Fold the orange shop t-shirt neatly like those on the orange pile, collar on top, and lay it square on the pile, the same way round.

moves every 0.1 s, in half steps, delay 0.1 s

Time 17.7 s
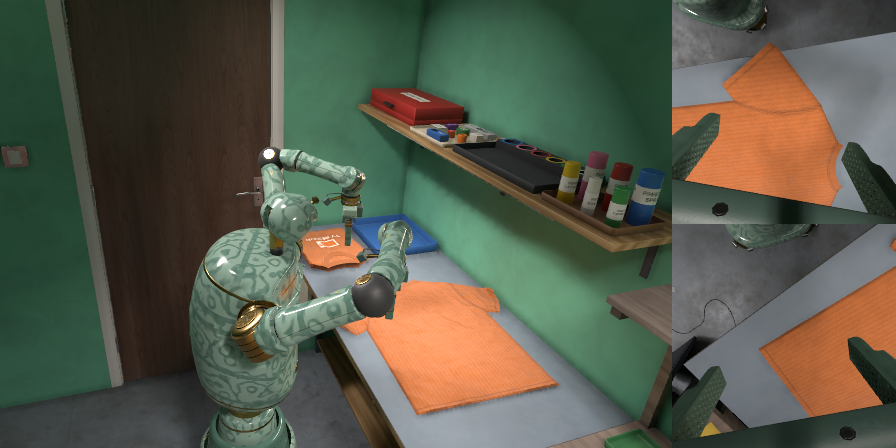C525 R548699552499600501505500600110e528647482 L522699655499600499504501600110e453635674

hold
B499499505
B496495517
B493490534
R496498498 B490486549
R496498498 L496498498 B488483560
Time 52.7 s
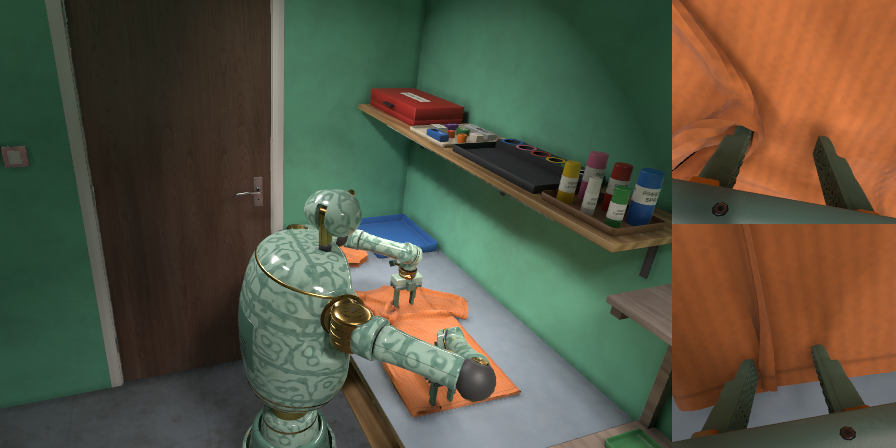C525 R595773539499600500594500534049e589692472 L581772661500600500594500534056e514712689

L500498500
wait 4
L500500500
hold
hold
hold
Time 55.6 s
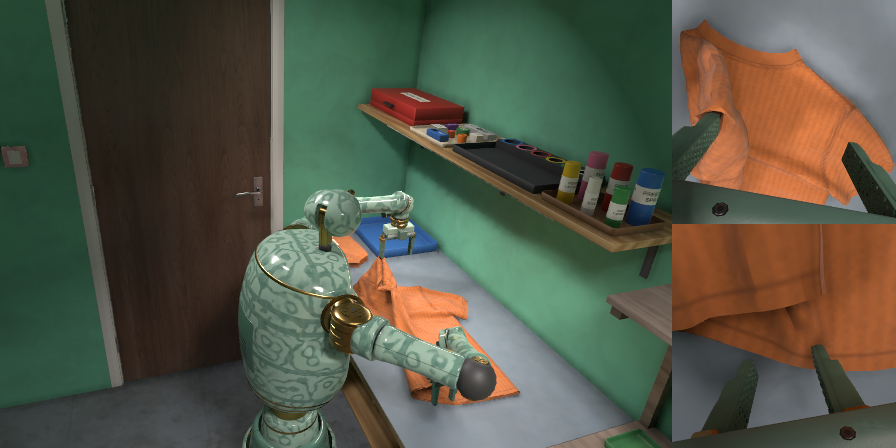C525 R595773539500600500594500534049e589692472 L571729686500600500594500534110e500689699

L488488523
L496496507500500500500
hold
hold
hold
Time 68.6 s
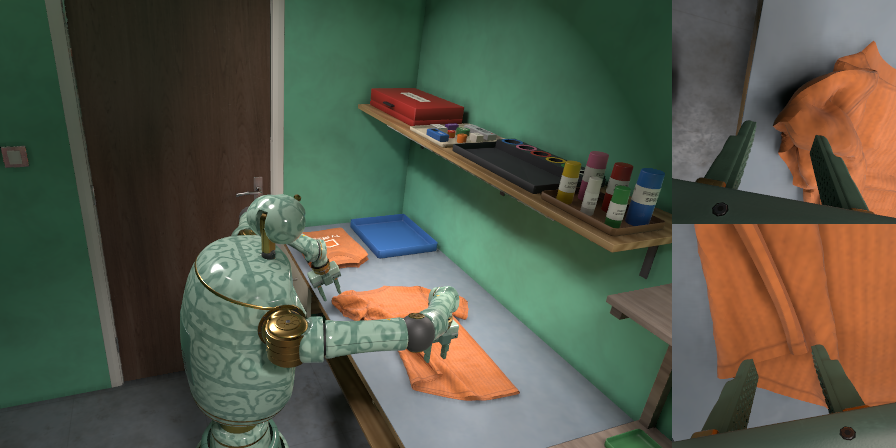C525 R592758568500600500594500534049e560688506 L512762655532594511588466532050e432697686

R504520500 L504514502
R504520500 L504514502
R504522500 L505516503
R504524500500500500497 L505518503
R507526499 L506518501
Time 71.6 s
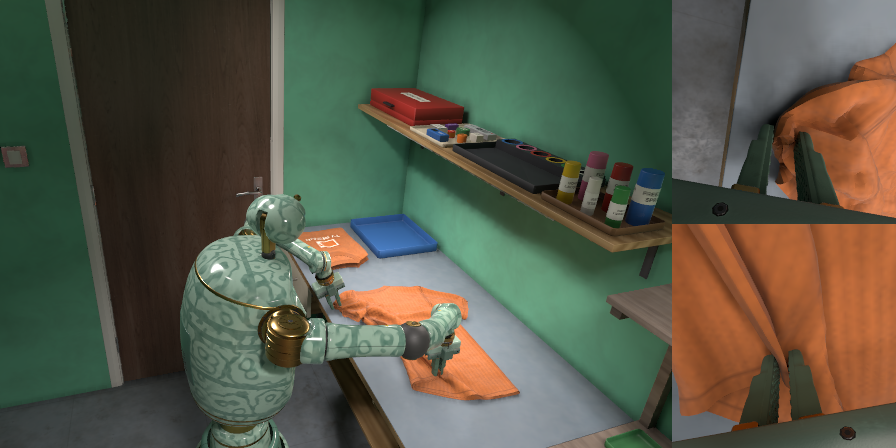C525 R596773568500600500594500534010e559697510 L515774657532594512588466532020e437703686

R500498500
R500498500500500500497 L500500500500500500497
hold
L498500499500500500497
hold
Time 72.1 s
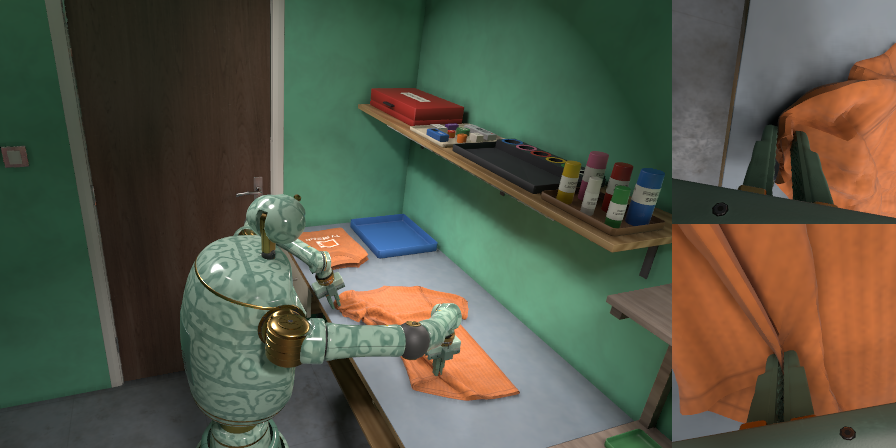C525 R596772569500600500594500533003e559697510 L515774657532594512589466532012e437703686

L498498499500500500497
R498500499500500500507 L500498500
L500498500500500500497
hold
R500498500
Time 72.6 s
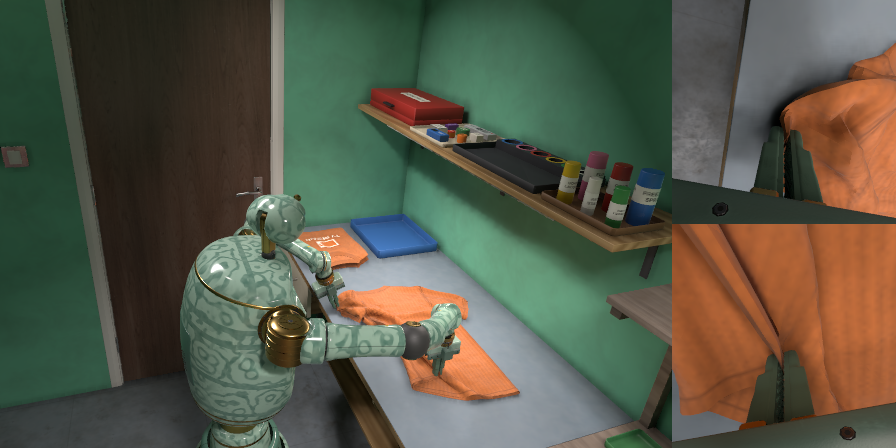C525 R596772569500600500594500533003e559697510 L515773657532594512589466532004e437703686

hold
hold
L498500499500500500507
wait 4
R499486497 L498490499
R498472495 L498478499499500502500
R498464492 L500468500
R497462489 L501464498499500502500
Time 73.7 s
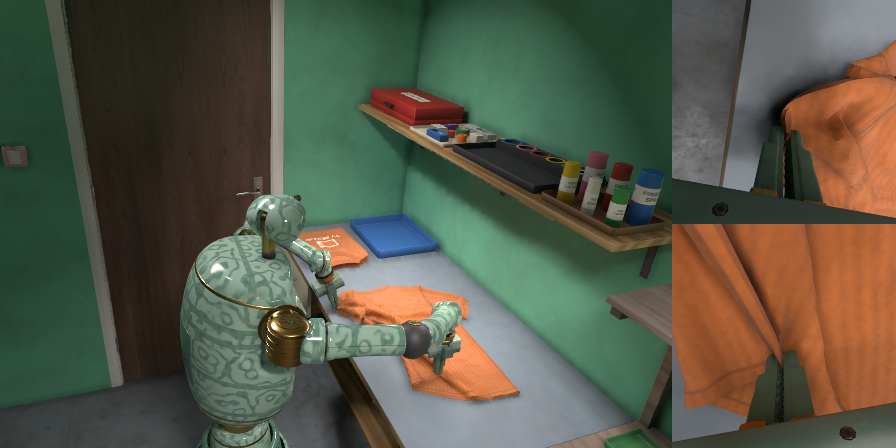C525 R596769568500600500594500533003e559694508 L515771657531594512589467532004e436701686

R496462486 L499462497
R495464484 L498460499499500502500
R492466480 L498458499498500504500
R490466476 L499456497
R487466473 L497456496498500504500
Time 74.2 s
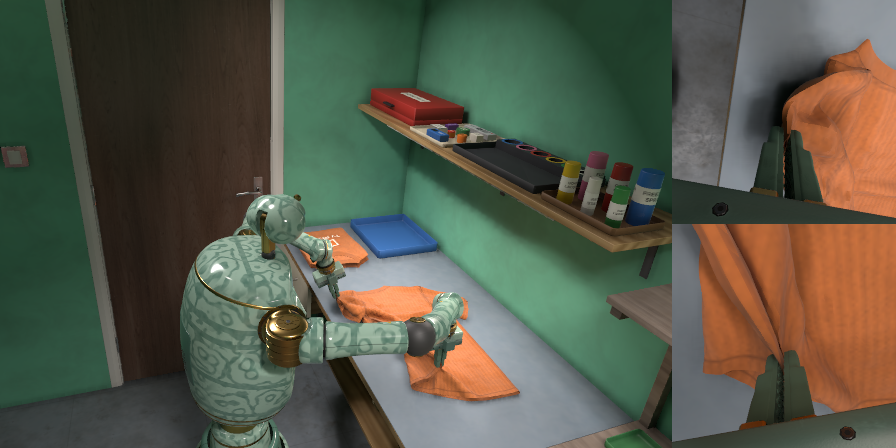C525 R594759564500600500594500534003e560687501 L515760657529595511589469532004e436698686

R485468469 L496456498497500505500
R482468466 L496456498496500507500
R479472462 L495456497497500505500
R480476460500500500500 L493458496499500506500
R479480459 L493460496499500506500
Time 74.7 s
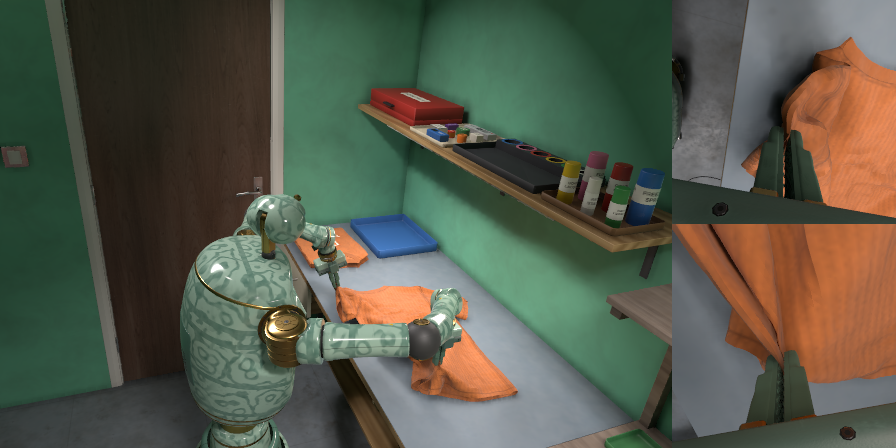C525 R590751555500600500594500534003e560681489 L514748656525596508591474533004e437695687

R479482459 L493462496497500505500
R479486462 L493466496497500505500
R480488465 L493470496
R483490468 L493474496498500504500
R490494481 L495484497
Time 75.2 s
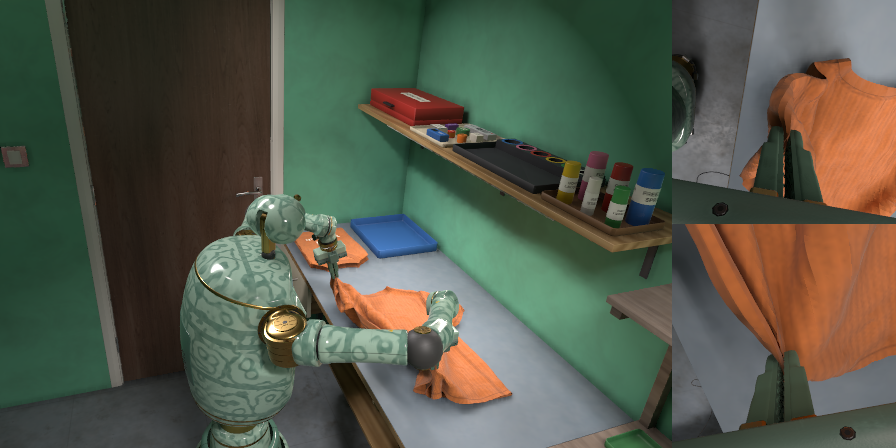C525 R585747545501600500594499534003e558679477 L513739655521598507592478533004e438693687

R497498494
hold
hold
R498498499
hold
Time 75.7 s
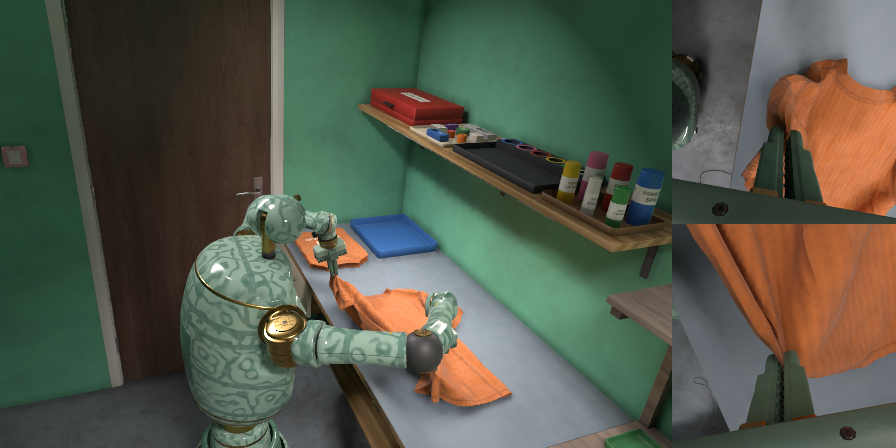C525 R584747543500600500594500534003e558678477 L512738655520598506592479533004e438692687

hold
hold
hold
hold
hold
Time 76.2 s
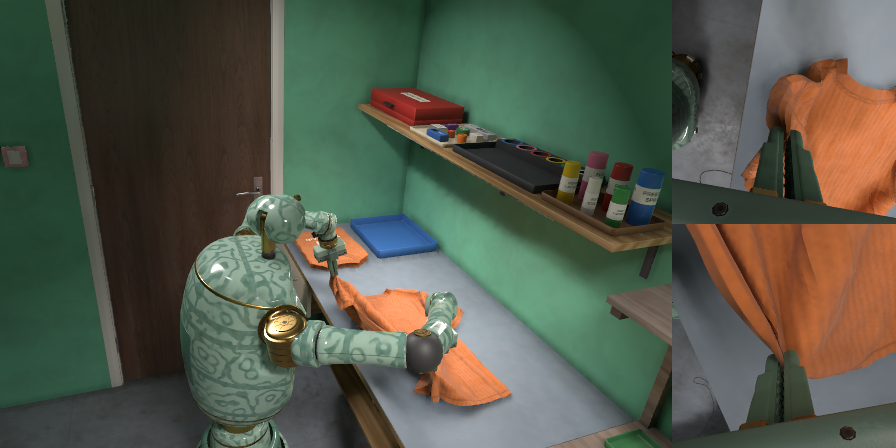C525 R584747543500600500594500534003e558678477 L512738655520598506592479533004e438692687

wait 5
R505502512
R511508526
R515512535
R519514537
R518518539
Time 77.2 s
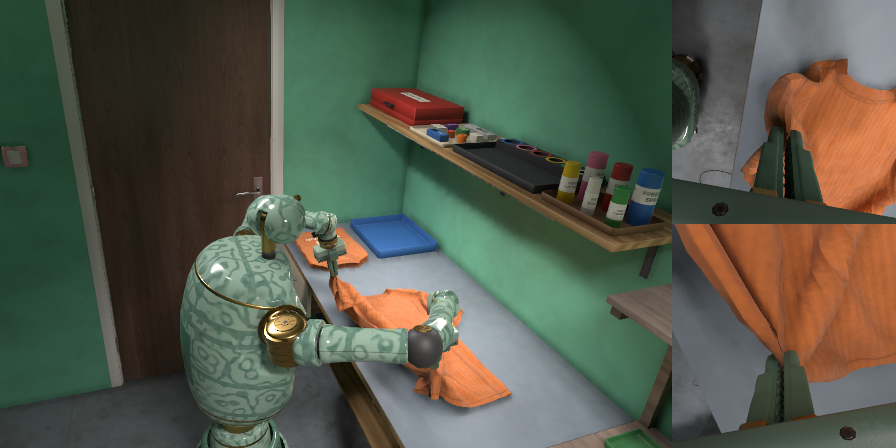C525 R587749550500600500594500534003e559680485 L512738655520598506592479533004e438692687

R518522539
R520526540
R521528538
R520530535
R520532531
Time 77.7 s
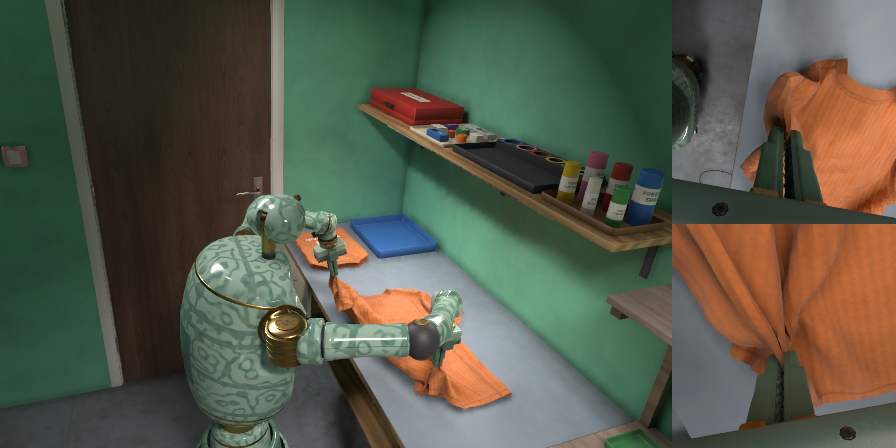C525 R593757560500600500594500533003e560686498 L512738655520598506592479533004e438692687

R517534527
R516536525
R517536520
R514536516
R513532514
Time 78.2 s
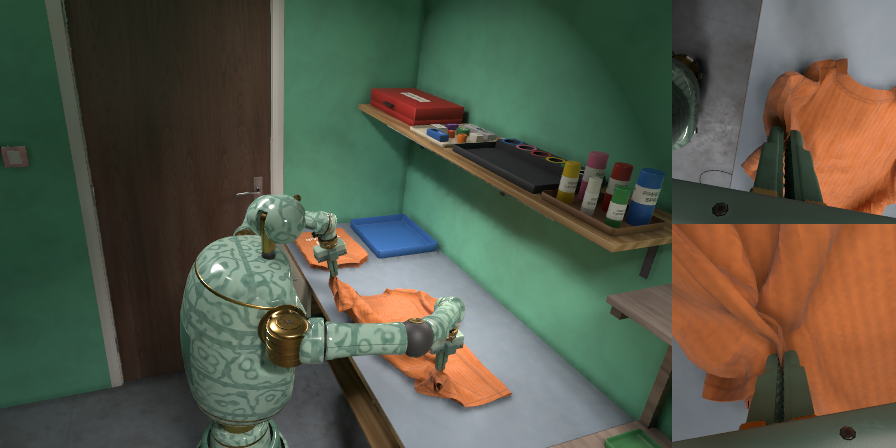C525 R598767567500600500594500534003e559693508 L512738655520598506592479533004e438692687

R509528509500498500519
R503516506
hold
R500500500
hold
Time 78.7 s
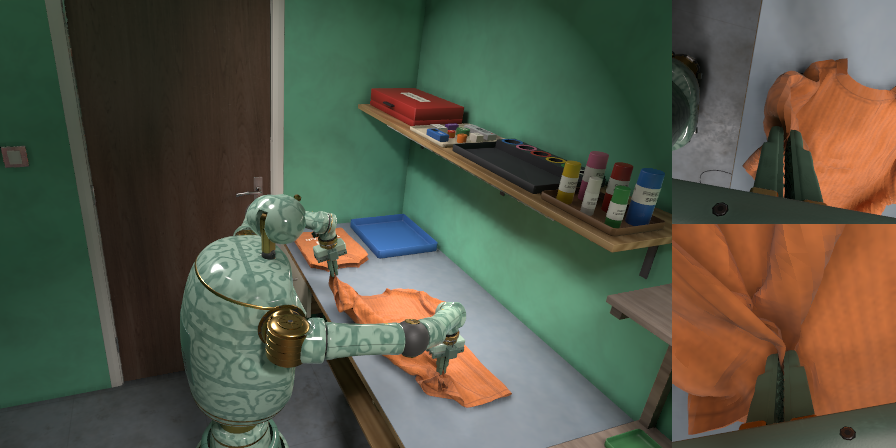C525 R599771568500600500594500534003e558696512 L512738655520598506592479533004e438692687

hold
hold
hold
R498498499500500500522
hold
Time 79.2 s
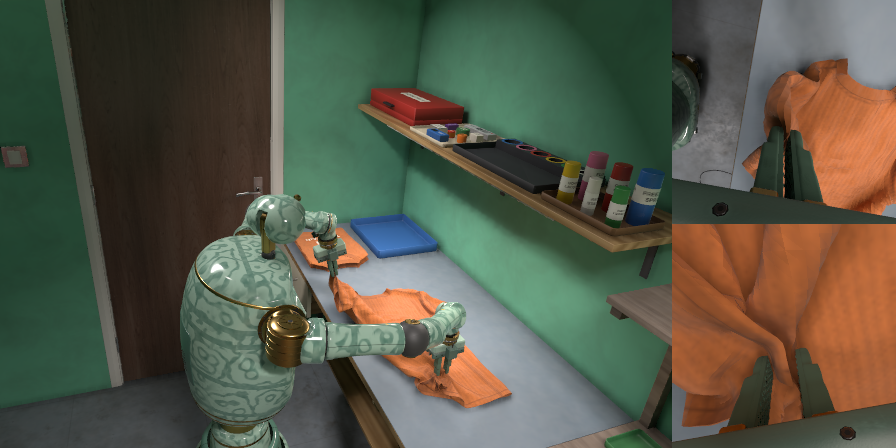C525 R599771568500600500594500534044e558696512 L512738655520598506592479533004e438692687

R499498502500500500505
R498494504
R497488505
R498478504
R500468500
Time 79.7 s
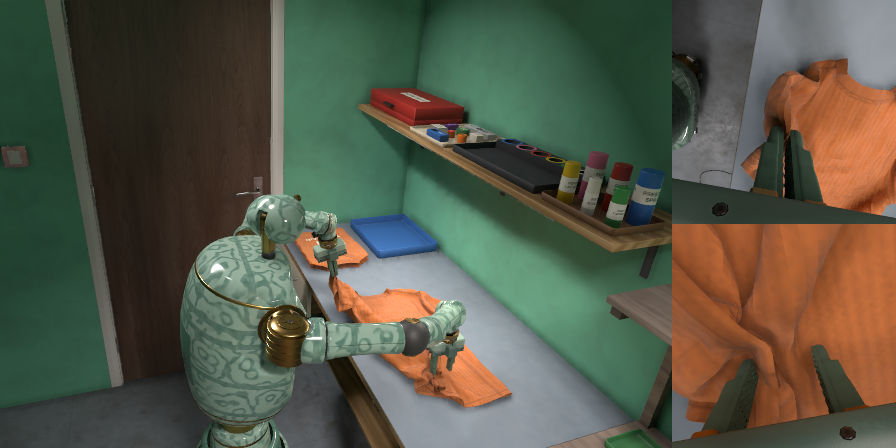C525 R599769569500600500594500534049e558695512 L512738655520598506592479533004e438692687

R499460497
R498458499
R498472499
hold
hold
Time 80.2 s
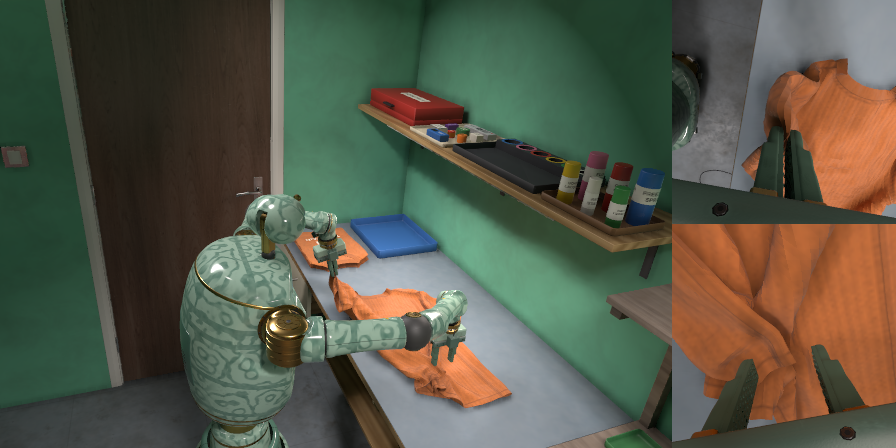C525 R599761569500600500594500534049e559690510 L512738655520598506592479533004e438692687

hold
hold
R499492502 L501486503502500496500
R496484503 L503472504504500493500
R495480504500498500500 L504464502505500491500
R494478503500496500500 L505462503504500488500
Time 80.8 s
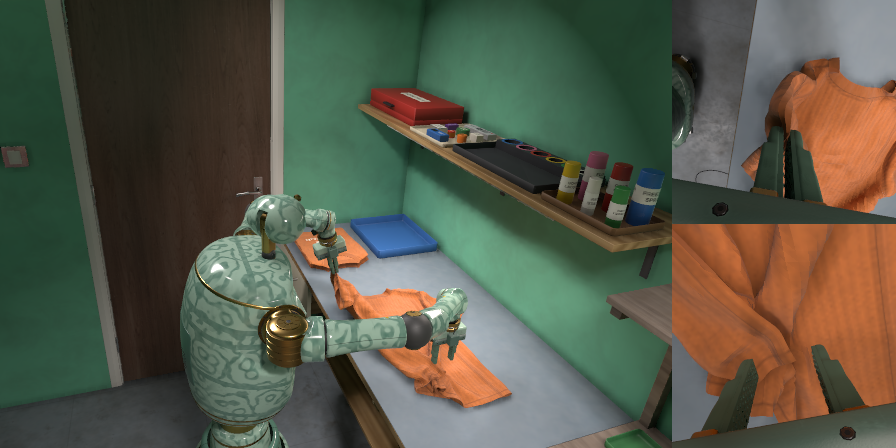C525 R598759569500600500594500535049e559689511 L513733656524597508591475533004e437691687

R494478503 L505458503504500488500
R493476505501496498500 L504456505505500487500
R492476507500496500500 L504452505505500487500
R494476508498496499500 L507450504505500487500
R491476509498496499500 L507448504506500485500
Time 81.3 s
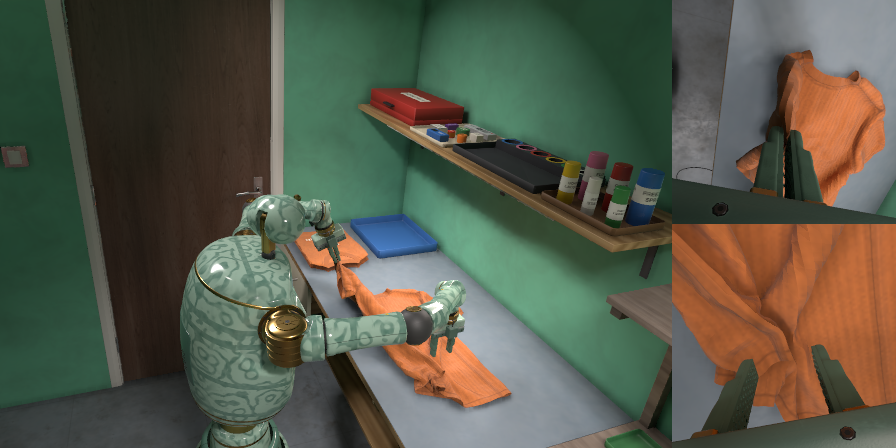C525 R597752571500600500592500538049e559685511 L515721657535593512587463531004e435689687

R490476510500494500500 L507446504506500485500
R487476511500494500500 L507444504506500485500
R487478511500494500500 L506444506507500483500
R487480511500494500500 L506442506507500483500e493486501
R488478514500492500500 L507442504507500483500e496486500
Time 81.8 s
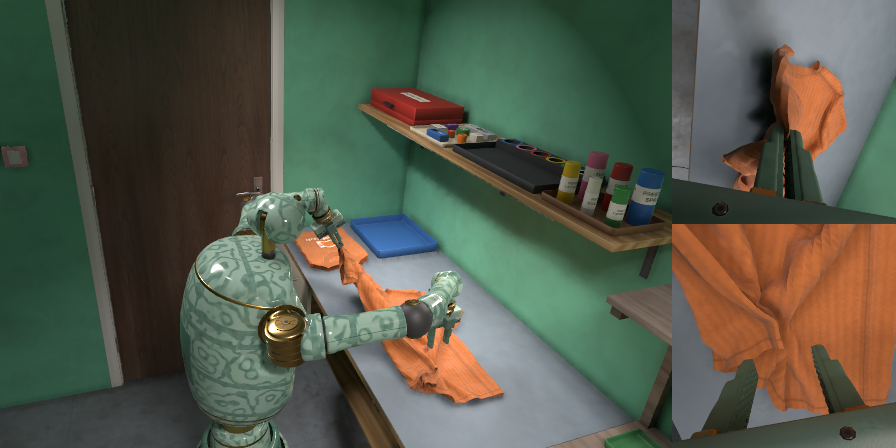C525 R594747574500600500590500543049e558681512 L517706658549586517581448529004e434685687

R487478516500492500500 L507444504506500485500e500488500
R485480515500492500500 L506446506506500485500
R484484514500492500500 L504446505506500485500
R485484515500492500500 L505448503506500485500
R485484515500492500500 L505450503506500485500
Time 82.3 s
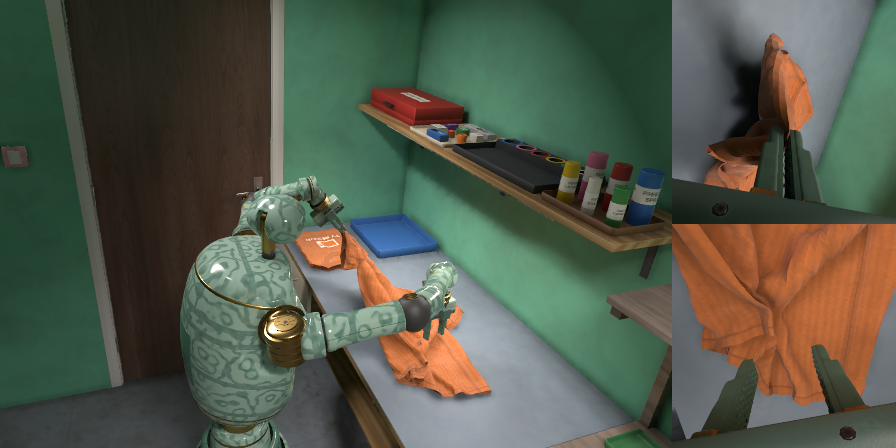C525 R590742578501600500586500550049e557678515 L519692660560577522573436526004e434683687

R485486515500492500500 L505452503505500487500
R485488515500494500500 L505456503504500488500
R486488513500494500500 L505458503504500488500
R488490514500494500500 L503462504506498489500
R489492512 L501468503505498491500
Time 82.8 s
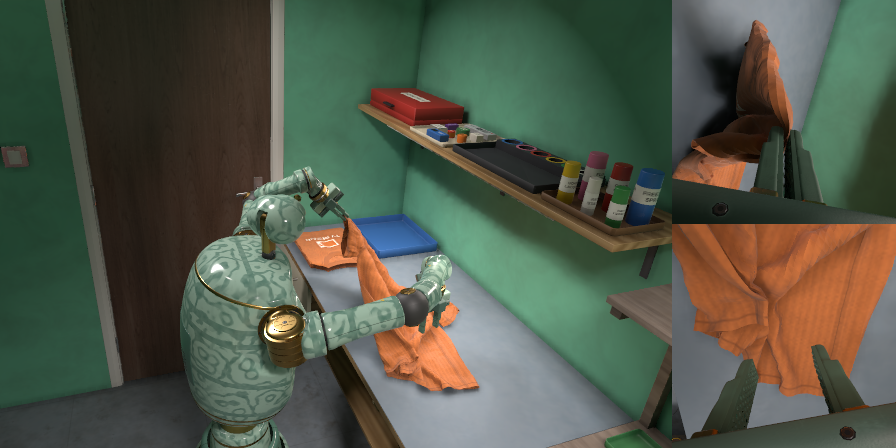C525 R586739583501600499583500556049e556676517 L521680661568569525565428523004e436681687

R494494506502498501500 L500480500501500494500
hold
R498498499500500500500
R498500499
hold
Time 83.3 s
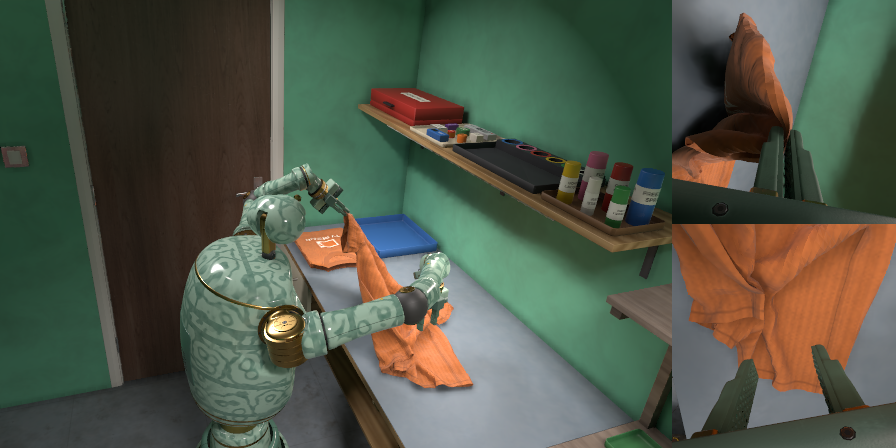C525 R586738584500600500583500557049e556676518 L521678661570567525563426523004e436681686

hold
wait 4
R498500495505502503500 L502488496502500496500
R498500490511502506500 L506476492503500495500
R499500484512502507500 L510466490504500493500
R499502484514504507500 L510464490504500493500
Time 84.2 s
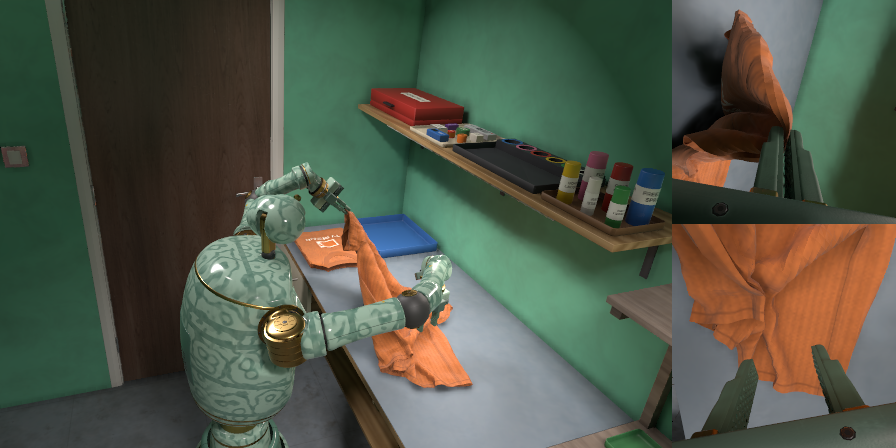C525 R586738582497600506583499555049e558677513 L523674660572565526561424521004e440679686

R497502485516504508500 L510464490502500492500
R498502483516504508500 L511460488502500492500
R499500481518506509500 L512458486503500490500
R499502481519506510500 L512456486505500491500
R499502481519504510500 L512454486503500490500
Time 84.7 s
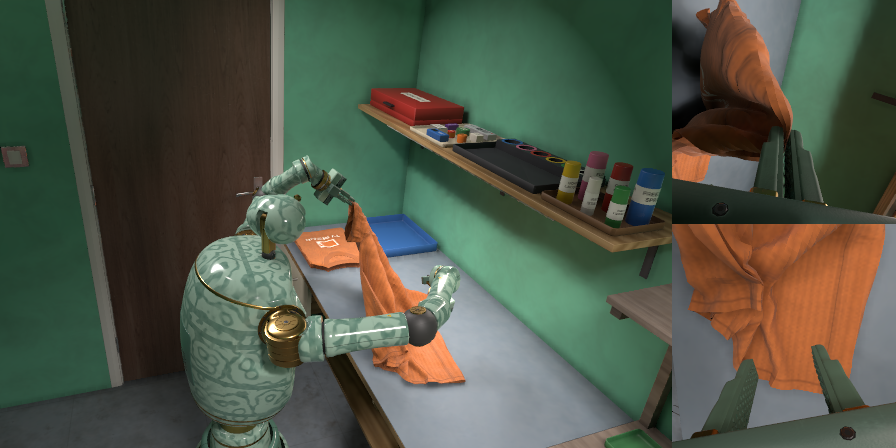C525 R586739577490597522586497551049e560682500 L526663657576559528555419519004e447675686

R500502479519504510500 L513452484503500490500
R500500479519506510500 L513450484504500488500
R500502479521506511500 L513450484504500488500
R498500478521506511500 L515448485504500488500
R499500477521506511500 L515448485506500489500
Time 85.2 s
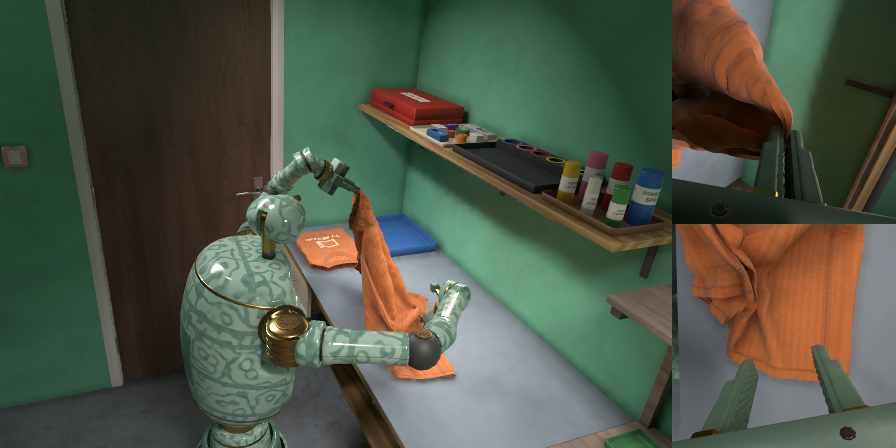C525 R586740572482590540589497546049e560689486 L530650653581551529548414517004e455669683

R501500478521506511500 L513450484506500489500
R500502479521506511500 L513450484503500490500
R500500479521506511500 L513450484503500490500
R500500479521506511500 L513450484504500488500
R500500479520504509500 L512452486504500488500
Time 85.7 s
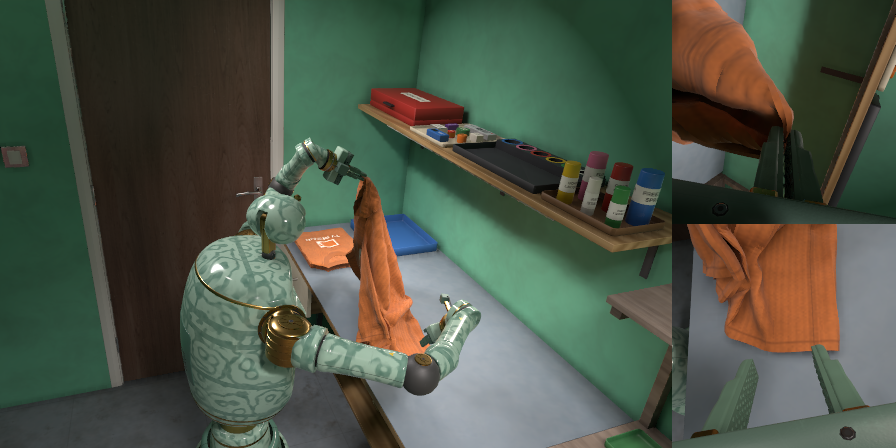C525 R586740566477578558592498540049e557696475 L534637649585542531540409514004e462662680

R499500481520504509500 L512456486503500490500
R499498481518506509500 L511456488503500490500
R499498481515504510500 L511460488503500490500
R499498484516504508500 L508462489503500490500
R501498485516504508500 L508464489502500492500
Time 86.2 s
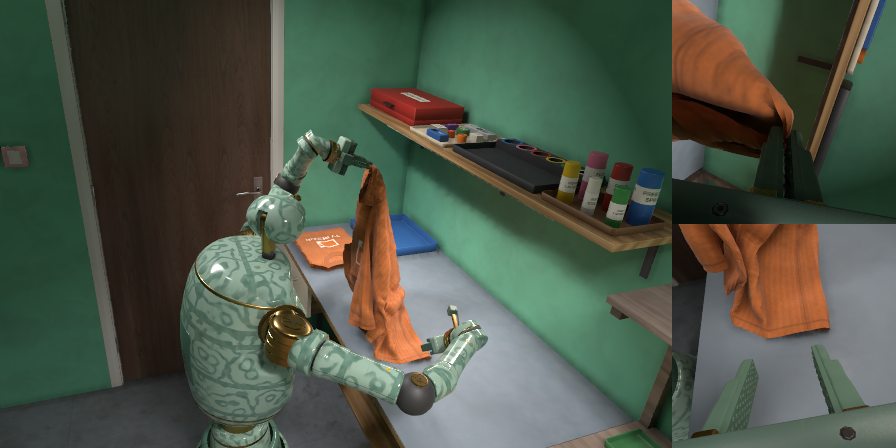C525 R586740561474565571593499536049e554702467 L538626645588535532533406511004e467657676

R499500484514504507500 L508466489504500493500
R500500487511504506500 L506472492503500495500
R499498493507502504500 L503484495
L498494499
L498498499501500498500
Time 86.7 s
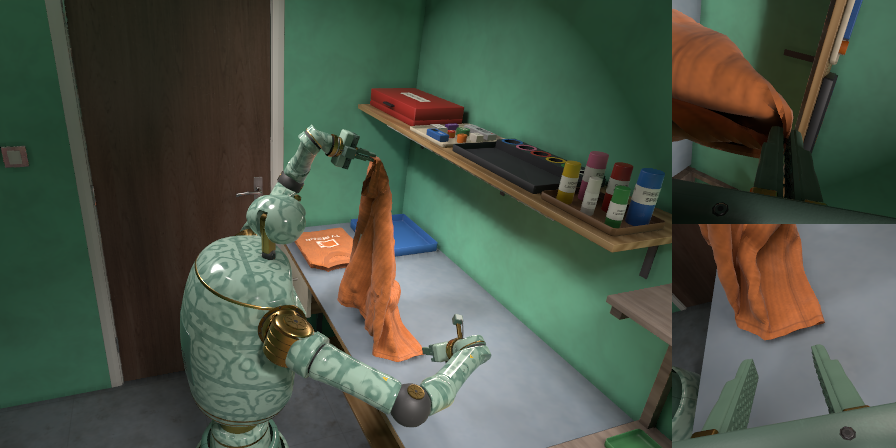C525 R587740558472557577594500534049e552705463 L540621644589531532529405510004e470654673

L498498499
hold
hold
hold
hold
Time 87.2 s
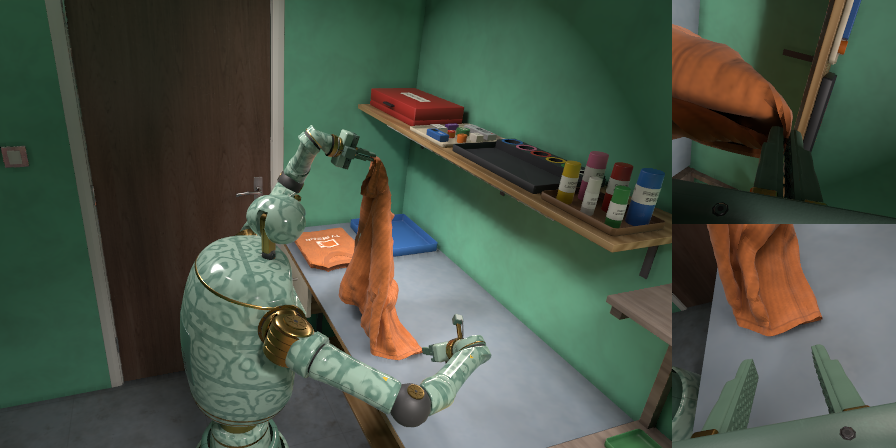C525 R587740558472557577594500534049e552705463 L540621644589531532529405510004e470654673

hold
hold
hold
hold
hold
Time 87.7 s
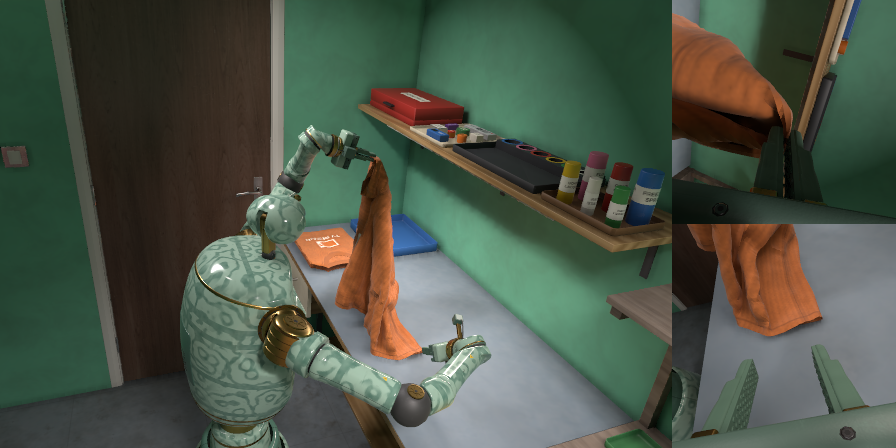C525 R587740558472557577594500534049e552705463 L540621644589531532529405510004e470654673

hold
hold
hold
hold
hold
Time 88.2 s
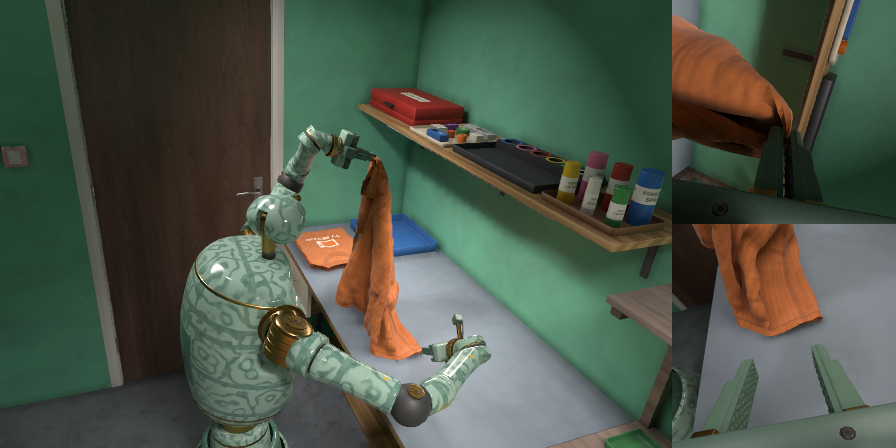C525 R587740558472557577594500534049e552705463 L540621644589531532529405510004e470654673

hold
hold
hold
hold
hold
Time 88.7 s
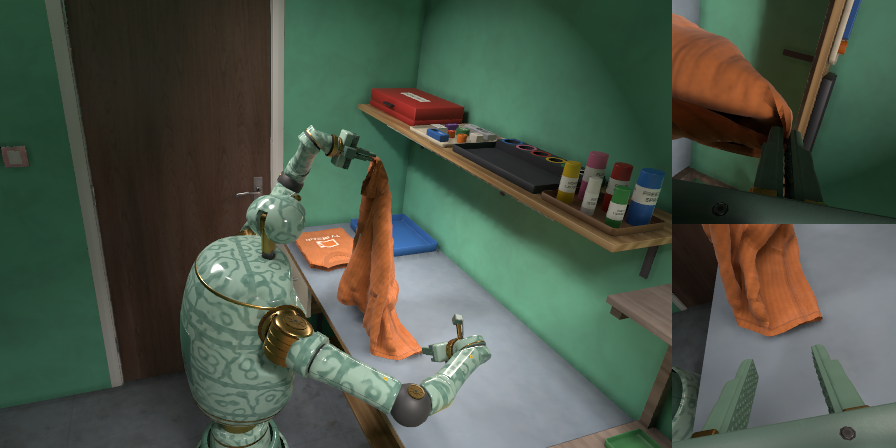C525 R587740558472557577594500534049e552705463 L540621644589531532529405510004e470654673

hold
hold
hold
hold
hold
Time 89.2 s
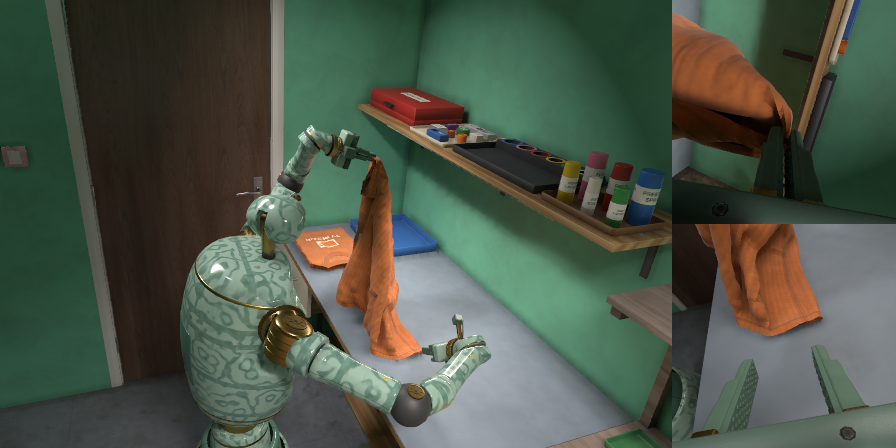C525 R587740558472557577594500534049e552705463 L540621644589531532529405510004e470654673

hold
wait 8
R487502511504500500500
R474504523510500503500
R466504530515500506500
R464502533517500507500
